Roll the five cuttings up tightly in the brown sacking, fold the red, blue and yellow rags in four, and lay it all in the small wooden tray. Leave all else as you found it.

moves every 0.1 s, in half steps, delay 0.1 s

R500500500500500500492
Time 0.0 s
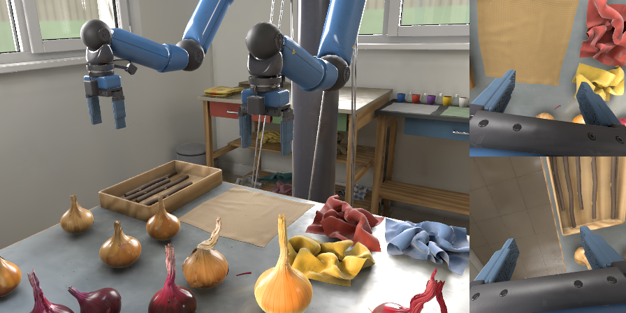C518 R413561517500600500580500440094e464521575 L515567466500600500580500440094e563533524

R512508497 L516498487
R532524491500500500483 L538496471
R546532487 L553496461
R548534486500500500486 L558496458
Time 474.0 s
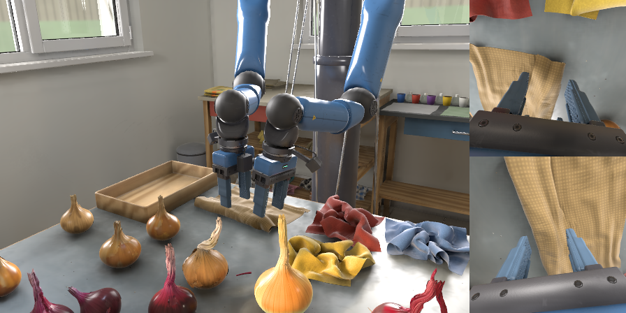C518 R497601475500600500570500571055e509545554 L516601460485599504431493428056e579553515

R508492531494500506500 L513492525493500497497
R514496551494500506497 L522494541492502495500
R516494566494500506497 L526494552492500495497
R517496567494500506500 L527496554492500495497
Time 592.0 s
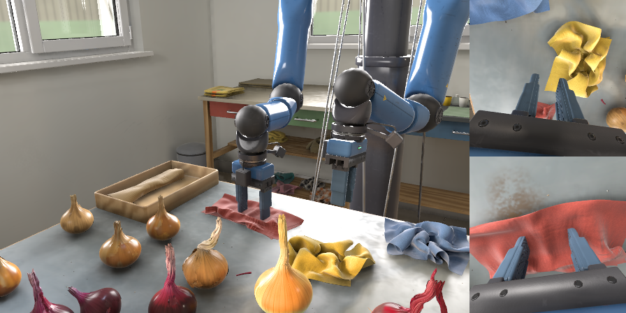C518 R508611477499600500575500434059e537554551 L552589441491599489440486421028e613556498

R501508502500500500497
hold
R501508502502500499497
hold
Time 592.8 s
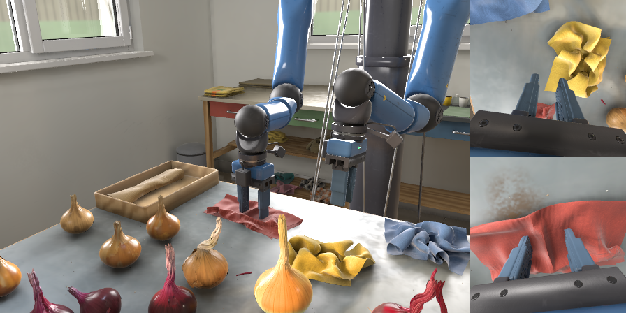C518 R508611477500600500575500434048e537554551 L552589441491599489440486421028e613556498

R500508500500500500497
hold
R501508502501500497496
hold
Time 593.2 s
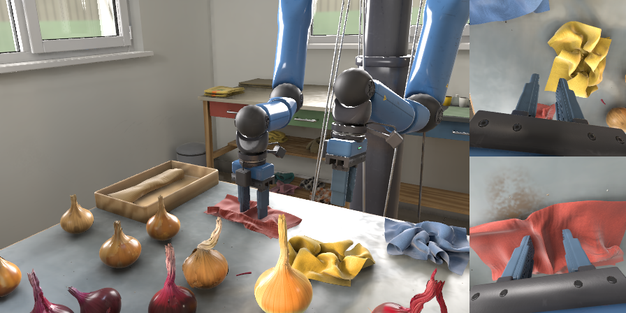C518 R508611477500600500575500434041e537554551 L552589441491599489440486421028e614556498

R500508500500500500497
hold
R501508502500500500496
hold
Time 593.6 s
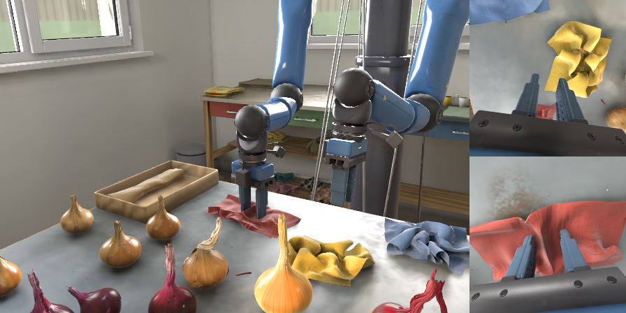C518 R508611477500600500575500434035e537554551 L552589441491599489440486421028e613556498

R501508502500500500497
hold
R500508500501500497497
hold
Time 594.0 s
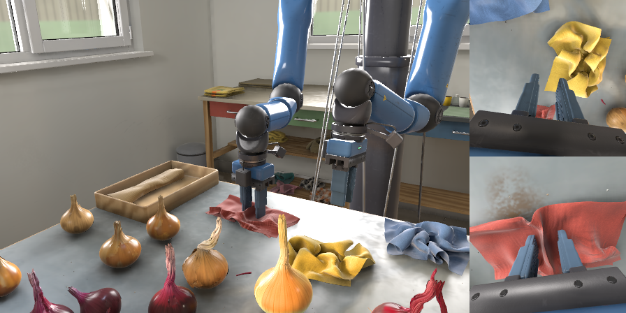C518 R508611477499600500575500434029e537554551 L552589441491599489440486421028e614556498

R501508502500500500497
hold
hold
hold
R501508502500500500497
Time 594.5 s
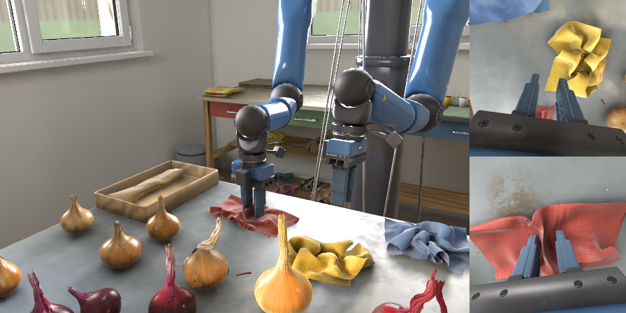C518 R508611477500600500575500434027e537554551 L552589441491599489440486421028e613556498

hold
hold
hold
R500508500502500499496
hold
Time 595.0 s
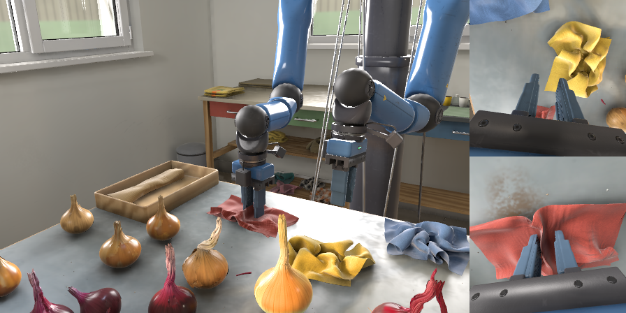C518 R508611477499600500575500434024e537554551 L552589441491599489440486421028e614556498

hold
hold
R499508503499500498496
hold
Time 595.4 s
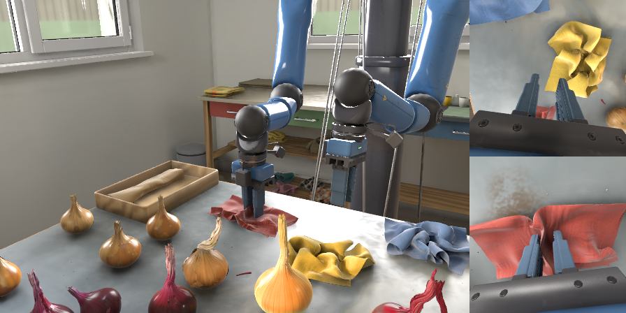C518 R508611477500600500575500434017e537554551 L552589441491599489440486421028e613556498

hold
hold
R500508500500500500496
hold
hold
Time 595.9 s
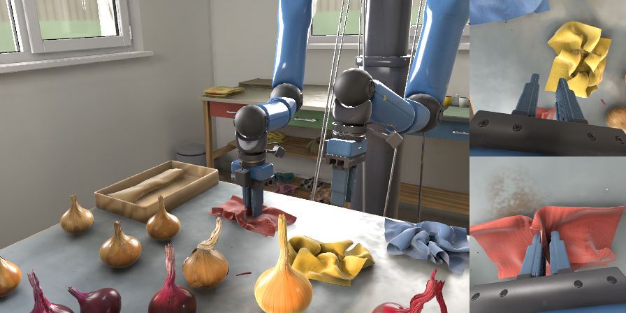C518 R508611477500600500575500434013e537554551 L552589441491599489440486421028e614556498

hold
R500508500502500499496
hold
R499508503500500500497
hold
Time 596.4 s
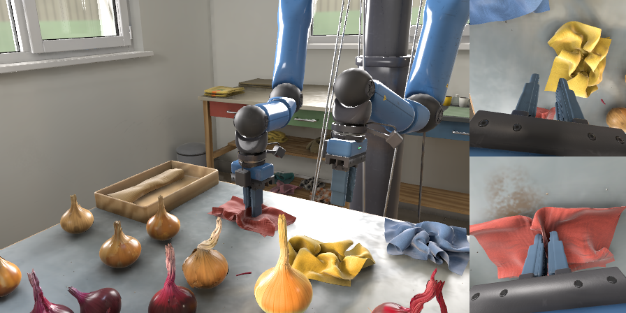C518 R508611476500600500575500434009e536554551 L552589441491599489440486421028e613556498

R500506500500500500497
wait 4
R500506500500500500504
hold
hold
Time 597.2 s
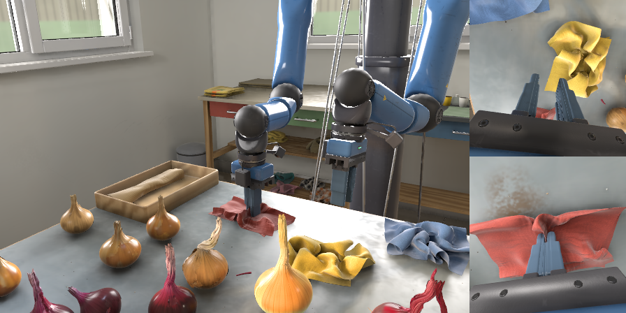C518 R508611476500600500575500434002e537554551 L552589441491599489440486421028e613556498

R500504500
hold
hold
hold
R500498500
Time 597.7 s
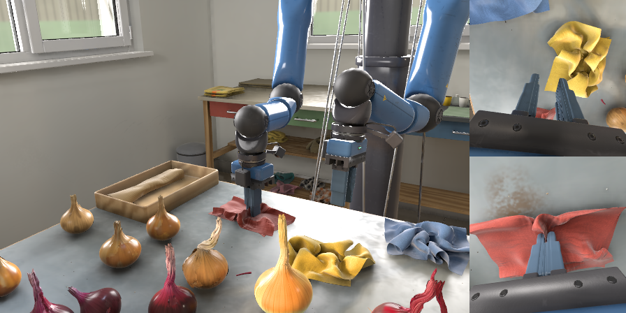C518 R508611476500600500575500434002e537554551 L552589441491599489440486421028e613556498

R500492500
R500486500
R500484500
R500484500
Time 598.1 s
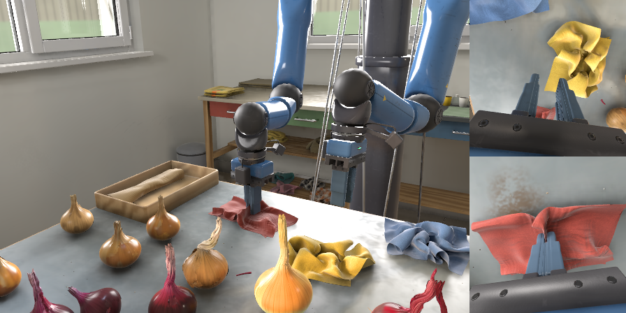C518 R508609476500600500575500434002e537554551 L552589441492599489440486421028e613556498

R499482498
R497480499
R498480501
R500480500
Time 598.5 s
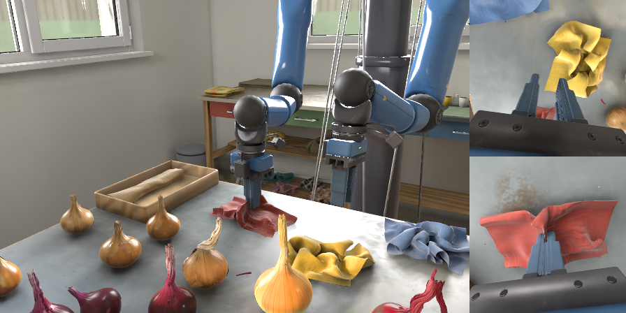C518 R507605476500600500575500434002e536554551 L552589441491599489440486421028e613556498

R500480500
R499478498
R499476498
R500476500
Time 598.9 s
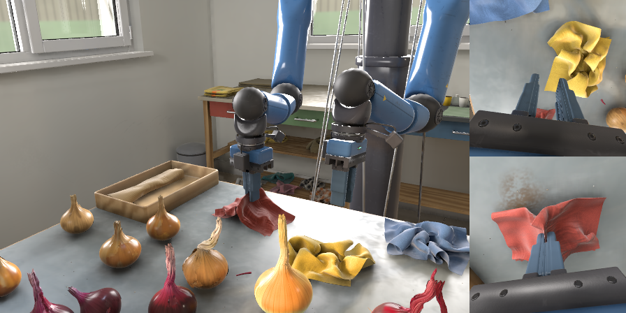C518 R507600476500600499575500434002e536554550 L552589441492599489440486421028e613556498

R500478500
R500486500
hold
R500498500
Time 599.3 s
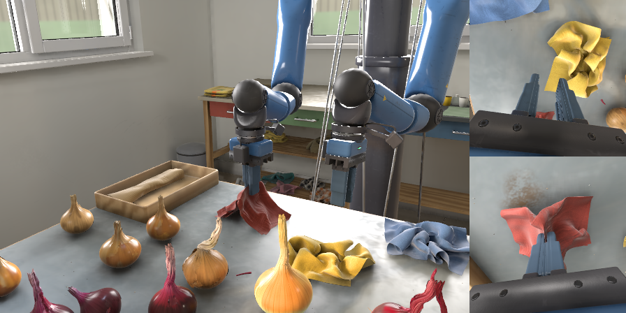C518 R507596476500600500575500434002e536553549 L552589441492599489440486421028e613556498

hold
R500500500
hold
R500490500498496501500
R499474498496492505500
R496464498494492506500
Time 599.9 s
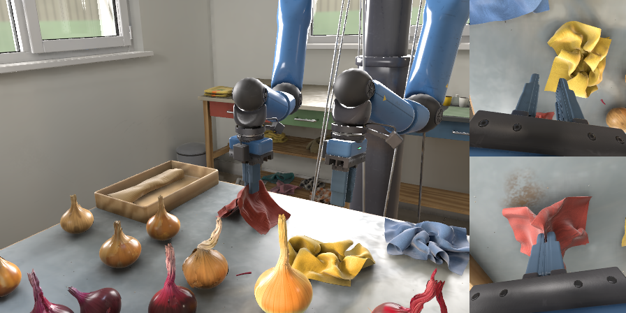C518 R507595476499600499577500436002e536553549 L552589441492599489440486421028e613556498

R494462499494490506500
R494464499494490506500
R494466499494490506500
R492468498494490506500
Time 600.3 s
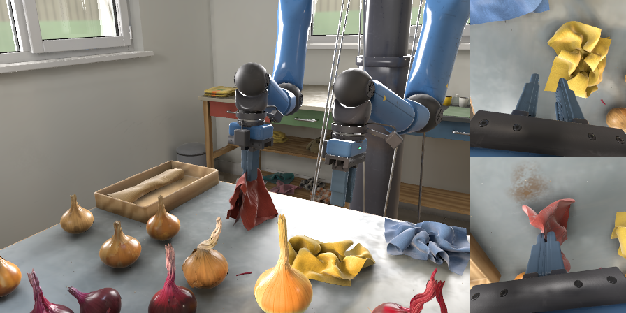C518 R506587475495600494581501441002e536554550 L552589441492599489440486421028e613556498

R490472499494490506500
R488476500494486506500
R487478501495478508500
R482478502498474508500
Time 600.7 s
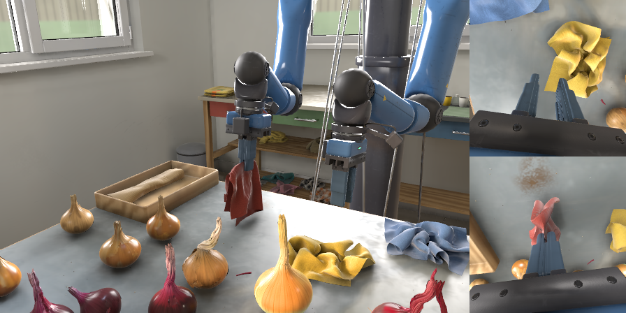C518 R503581475491599489587502450002e536554550 L552589441492599489440486421028e613556498

R477480505499472510500
R472480508499472510500
R470480512499472510500
R466480514499472510500
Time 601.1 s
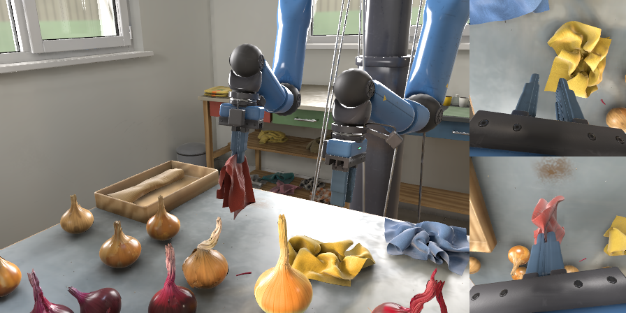C518 R498576477487598485595508470002e535554551 L552589441491599489440486421028e613556498

R464484514499472510500
R462484515498472508500
R460486516500472507500
R458488515499472510500
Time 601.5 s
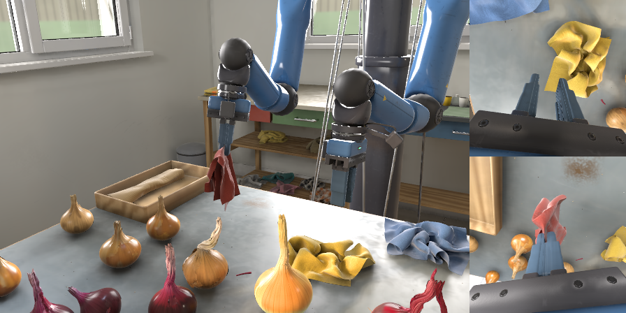C518 R490572480484597481599514491002e533554552 L552589441491599489440486421028e613556498

R459488514499472510500
R462492515499472510500
R461494513499472510500
R463496512499474510500
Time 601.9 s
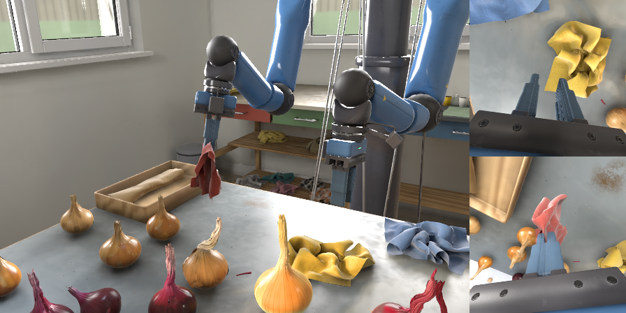C518 R481570483482596477597522513002e530554554 L552589441491599489440486421028e614556498

R463498512501476509500
R464500511501476509500
R463500509501478509500
R463500509502478511500
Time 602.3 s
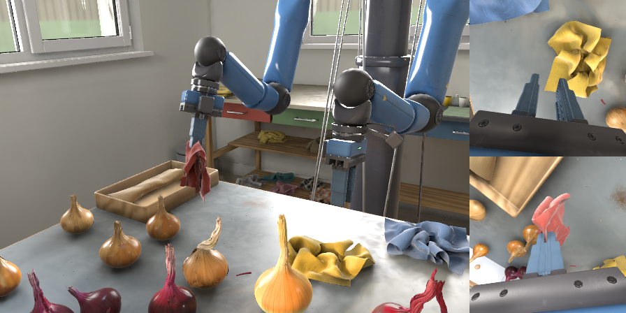C518 R472570486480594474591528531002e528554555 L552589441491599489440486421028e614556498

R463500509502478511500
R463500509501478509500
R463500509501478509500
R463500509501478509500
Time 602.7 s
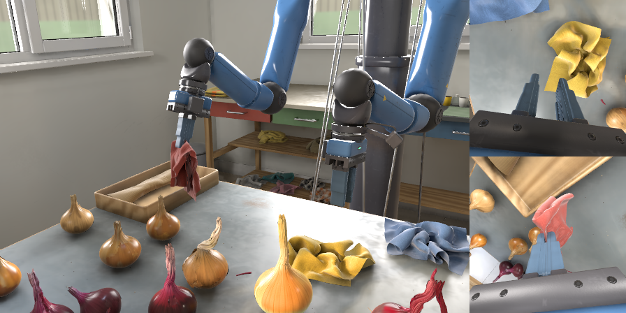C518 R464570487478593471582534546002e525553556 L552589441491599489440486421028e614556498

R462502508502476511500
R460502509502476511500
R460502509503478508500
R460504509503478508500
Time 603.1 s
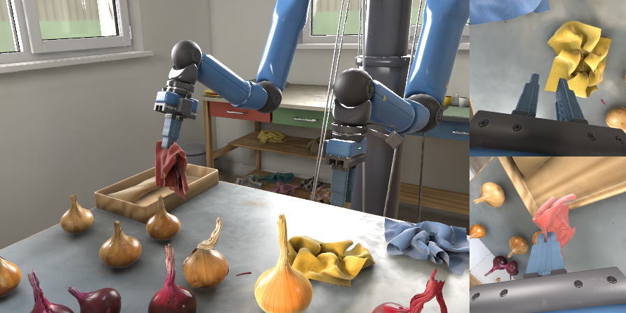C518 R455571489477592468570538561002e522553556 L552589441491599489440486421028e614556498

R460504509501478509500
R461504506502478511500
R459506507502478511500
R468504506500482507500
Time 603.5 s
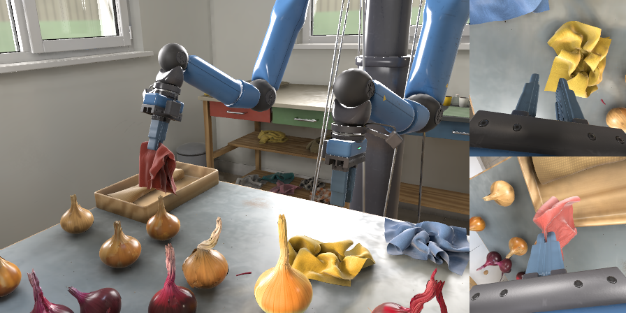C518 R446572491476591466555541572002e518551556 L552589441491599489440486421028e614556498

hold
hold
hold
R500500500
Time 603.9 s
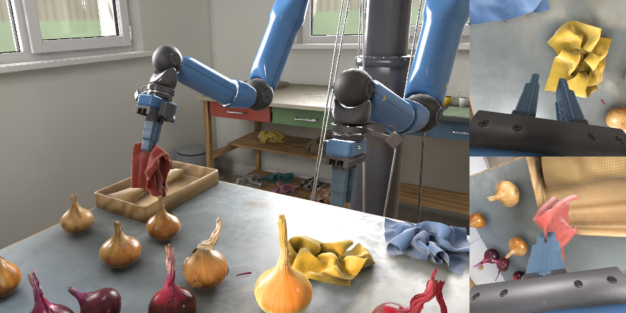C518 R443573491477591465550542575002e516551557 L552589441492599489440486421028e613556498

hold
hold
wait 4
R499500498
R486504493
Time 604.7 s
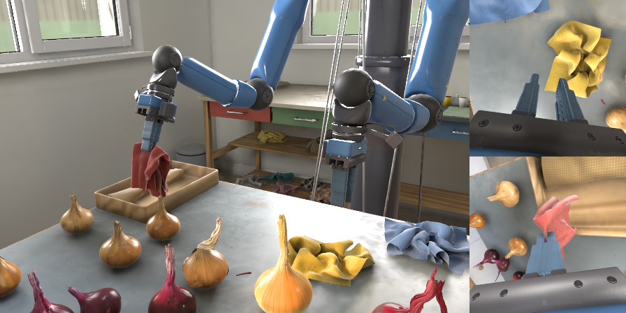C518 R443573491477591465550542575002e516550557 L552589441492599489440486421028e613556498

R474506486498500501500
R470508483497500502500
R470510483
R476512485497500502500
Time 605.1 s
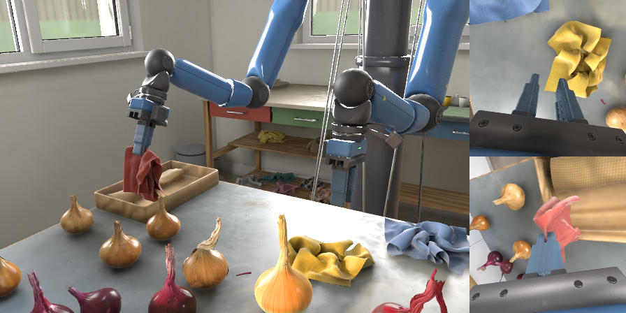C518 R438575488476590463550544575002e513549555 L552589441492599489440486421028e613556498

R480512487496500505500
R486512493
R491514497497500502500
R496514498495500503500
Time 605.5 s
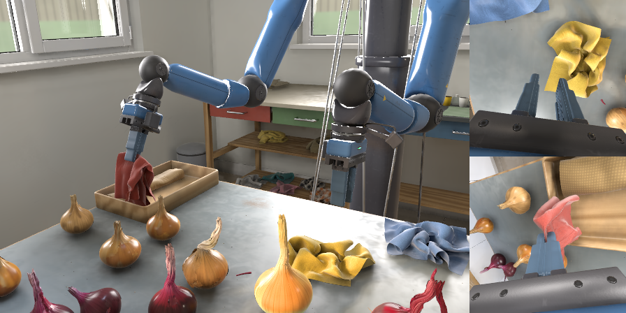C518 R434578486474589462549546574002e511547554 L552589441492599489440486421028e613556498

R500518500495500503500
R501518502495500503500
R500520504495500503500
R500522504495500503500
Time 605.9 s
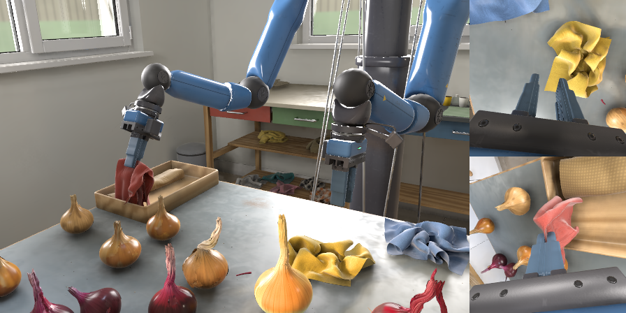C518 R433582486472586458548550572002e512549555 L552589441492599489440486421028e613556498

R501522502495500503500
R501520502495500503500
R502520503495500503500
R503520505495500503500
